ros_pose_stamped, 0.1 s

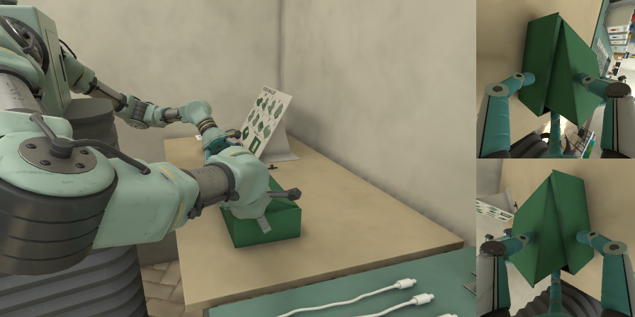R 463 -266 98, 41 63 -66, -70 -24 -67, 75, tips 0 -46 147, 40 23 147, -39 23 147. L 503 -37 98, 17 -73 -66, 57 -47 67, 75, tips 0 46 147, 39 -23 147, -39 -23 146. Base. Camera 194 -819 441, 37 87 -34, 92 -40 -3
right_pose: {position: {x: 0.4630, y: -0.2662, z: 0.0981}, orientation: {x: -0.788, y: 0.455, z: -0.021, w: 0.414}}
right_gripper: {position: 0.0749}
right_thumb: {thumb_x: 0.0000, thumb_y: -0.0457, thumb_z: 0.1468}
right_index: {index_x: 0.0395, index_y: 0.0230, index_z: 0.1469}
right_middle: {middle_x: -0.0388, middle_y: 0.0227, middle_z: 0.1465}
left_pose: {position: {x: 0.5034, y: -0.0369, z: 0.0979}, orientation: {x: 0.855, y: 0.311, z: -0.049, w: 0.411}}
left_gripper: {position: 0.0748}
left_thumb: {thumb_x: 0.0000, thumb_y: 0.0457, thumb_z: 0.1470}
left_index: {index_x: 0.0389, index_y: -0.0231, index_z: 0.1472}
left_middle: {middle_x: -0.0389, middle_y: -0.0232, middle_z: 0.1465}
base: {forward: 0.0000, left: 0.0000, turn_left: 0.000}

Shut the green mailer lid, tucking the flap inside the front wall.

right_pose: {position: {x: 0.4584, y: -0.2665, z: 0.0951}, orientation: {x: -0.787, y: 0.476, z: 0.010, w: 0.391}}
right_gripper: {position: 0.0601}
right_thumb: {thumb_x: 0.0000, thumb_y: -0.0417, thumb_z: 0.1466}
right_index: {index_x: 0.0384, index_y: 0.0233, index_z: 0.1464}
right_middle: {middle_x: -0.0380, middle_y: 0.0211, middle_z: 0.1460}
left_pose: {position: {x: 0.4988, y: -0.0368, z: 0.0951}, orientation: {x: 0.858, y: 0.329, z: -0.080, w: 0.387}}
left_gripper: {position: 0.0598}
left_thumb: {thumb_x: 0.0000, thumb_y: 0.0417, thumb_z: 0.1467}
left_index: {index_x: 0.0390, index_y: -0.0227, index_z: 0.1464}
left_middle: {middle_x: -0.0375, middle_y: -0.0205, middle_z: 0.1467}
